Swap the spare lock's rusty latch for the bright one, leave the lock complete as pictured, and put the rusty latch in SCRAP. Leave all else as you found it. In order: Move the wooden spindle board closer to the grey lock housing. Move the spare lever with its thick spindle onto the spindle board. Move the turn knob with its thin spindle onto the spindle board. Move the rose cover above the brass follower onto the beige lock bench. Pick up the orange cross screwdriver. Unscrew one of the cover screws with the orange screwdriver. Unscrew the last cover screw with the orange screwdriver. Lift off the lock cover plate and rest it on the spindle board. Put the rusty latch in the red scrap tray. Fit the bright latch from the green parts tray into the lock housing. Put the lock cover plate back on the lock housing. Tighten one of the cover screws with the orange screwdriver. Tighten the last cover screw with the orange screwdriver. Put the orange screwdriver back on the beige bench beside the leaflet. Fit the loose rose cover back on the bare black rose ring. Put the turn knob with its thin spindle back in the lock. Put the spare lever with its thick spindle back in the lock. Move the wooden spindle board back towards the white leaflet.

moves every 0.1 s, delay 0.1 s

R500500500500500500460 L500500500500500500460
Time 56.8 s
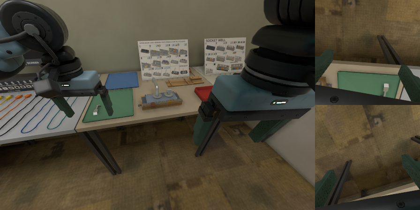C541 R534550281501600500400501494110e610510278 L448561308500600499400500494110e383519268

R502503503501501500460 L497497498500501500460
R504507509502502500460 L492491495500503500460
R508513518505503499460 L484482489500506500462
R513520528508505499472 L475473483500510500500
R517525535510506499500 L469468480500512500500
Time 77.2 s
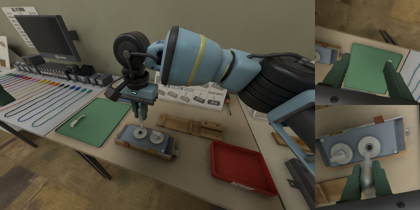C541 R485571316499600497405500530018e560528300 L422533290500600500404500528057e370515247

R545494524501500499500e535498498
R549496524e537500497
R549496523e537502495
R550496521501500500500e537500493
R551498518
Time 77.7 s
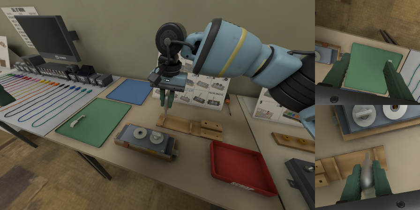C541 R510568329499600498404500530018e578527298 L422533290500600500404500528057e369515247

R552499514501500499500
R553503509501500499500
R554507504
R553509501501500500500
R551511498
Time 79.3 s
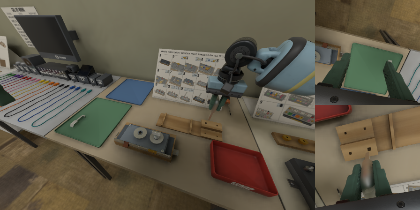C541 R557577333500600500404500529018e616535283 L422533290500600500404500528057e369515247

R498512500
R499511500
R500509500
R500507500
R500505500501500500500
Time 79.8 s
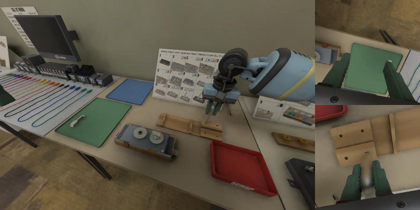C541 R556583333501600500404501529018e615538283 L422533290500600500404500528057e369515247

R500504500
R500502500
hold
hold
R500502500
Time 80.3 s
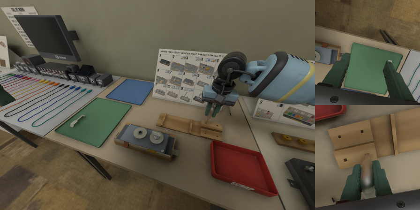C541 R556586333501600501404501529018e616539283 L422533290500600500404500528057e369515247

R500505500
R500506500
R500505500500500500516
R500503500
hold
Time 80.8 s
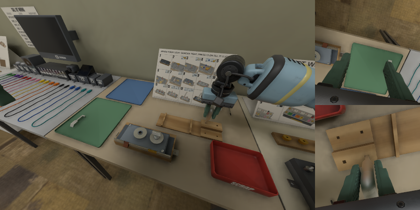C541 R556588333501600501404501529031e616540283 L422533290500600500404500528057e369515247

hold
hold
hold
hold
hold
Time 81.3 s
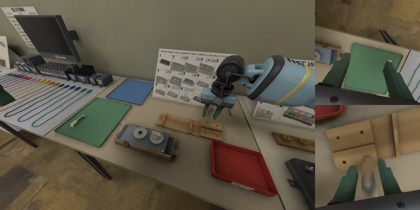C541 R556589333501600501404501529034e616540283 L422533290500600500404500528057e369515247

hold
R500492500
R500483500
R500475500
R498470500500501500500e497485501
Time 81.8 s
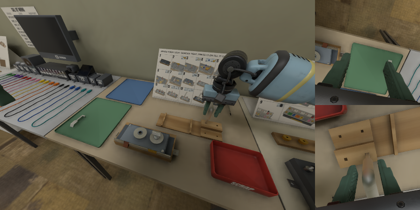C541 R556584333501600501404501529034e616539283 L422533290500600500404500528057e369515247

R492471497500506500500e494484502
R485477494500512500500e492487504
R480486491500515500500e491491505
R477491491500517500500
R477496490499518500500
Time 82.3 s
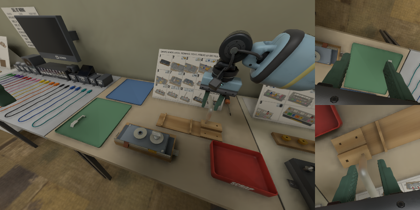C541 R549572330501600501411500546034e612532285 L422533290500600500404500528057e369515247

R476496490500518500500
R476496490500518500500
R476496490500518500500
R477497491500518501500
R477498491500518501500
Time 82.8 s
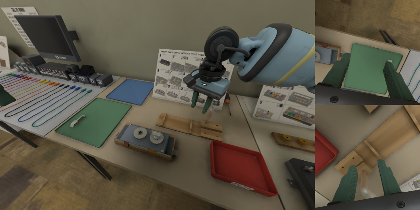C541 R537570325501600501432501573034e605530289 L422533290500600500404500528057e369515247

R476499490500519500500
R476499490500518500500
R476500490500518500500e485492505
R477502491500518500500
R477503491500518500500
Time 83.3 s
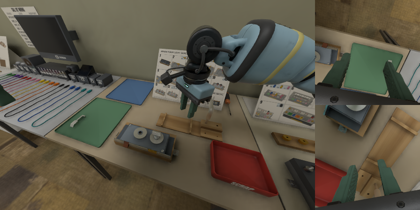C541 R524569319501600501461500592034e597526292 L422533290500600500404500528057e369515247

R477504490500518501500
R477505490500518500500
R476506491500518500500
R476507491500518500500
R477508490500518500500
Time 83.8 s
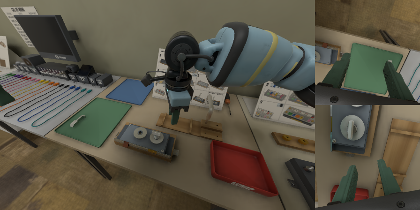C541 R511572314501600500494500600034e587524295 L422533290500600500404500528057e369515247

R477508490500518501500
R477507491501518501500
R480507492500515500500
R484505494500512500500
R492503496500507500500
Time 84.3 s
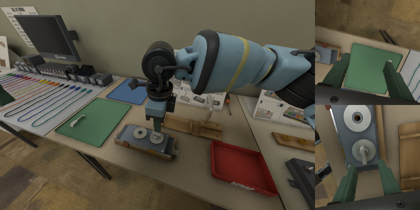C541 R499576309501600500525499597034e577524298 L422533290500600500404500528057e370515247

R498501499
hold
hold
R500505500e501500500
R500511499e502501500
R499516499500500501500
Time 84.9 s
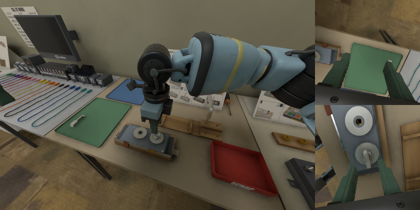C541 R498577308501600501529499596034e575524298 L422533290500600500404500528057e369515247

R500519500
R500516500
R500512500
R500507500
R500503500
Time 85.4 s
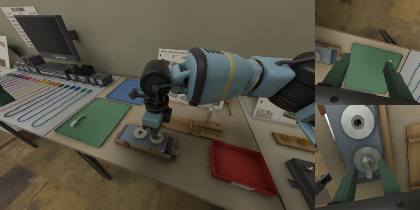C541 R498585308500600501529499596034e575528299 L422533290500600500404500528057e369515247

hold
R500500500500500500465
hold
hold
hold
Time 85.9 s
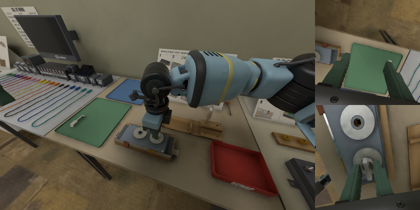C541 R498586308500600501529499596013e575528299 L422533290500600500404500528057e369515247

hold
hold
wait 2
R500494500
R500487500
R500479500
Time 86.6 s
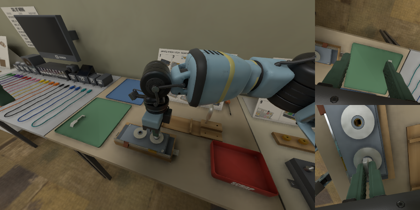C541 R498585308500600501529499596007e575528299 L422533290500600500404500528057e369515247

R500472500
R500468499
R499469496500499500500
R498476491
R500484486
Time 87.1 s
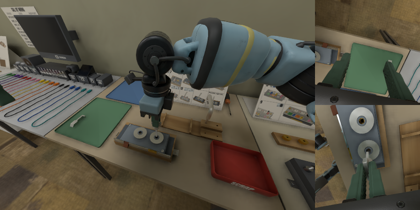C541 R498570307500600501529499596007e575521297 L422533290500600500404500528057e369515247

R513490490
R529495499
R542498507e539501491
R549499511e544503488
R551499514e543506486
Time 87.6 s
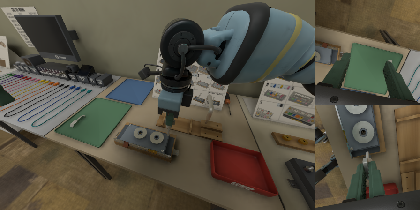C541 R511566306500600501529499596007e585519294 L422533290500600500404500528057e369515247

R550500515e542508484
R550500515
R550500514
R550501514500501500500
R549501515
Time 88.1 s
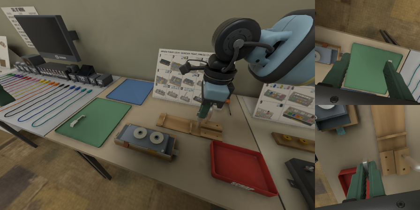C541 R539566314500600501529500596007e608524285 L422533290500600500404500528057e369515247

R549502517e528507479
R548504518
R543509521
R537514523
R523515520
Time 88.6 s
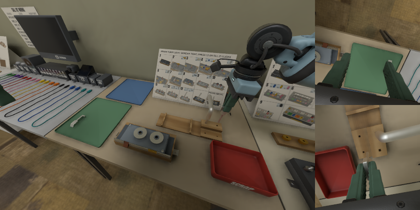C541 R564569324499600500529500596007e622529276 L422533290500600500404500528057e369515247

R510513514
R503507508501500499500
hold
hold
hold
R500505499
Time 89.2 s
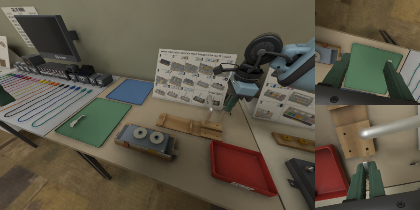C541 R568573330500600501529499596007e623532275 L422533290500600500404500528057e369515247

R500511499
R501514499
R501514499
R500513499
R500510500
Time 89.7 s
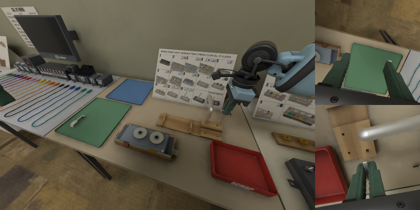C541 R569579329500600501529499596007e624534275 L422533290500600500404500528057e369515247

R500508500500501500500
R500507500
R500506500e500500500
R500504500e500497499
R500502500e500499500
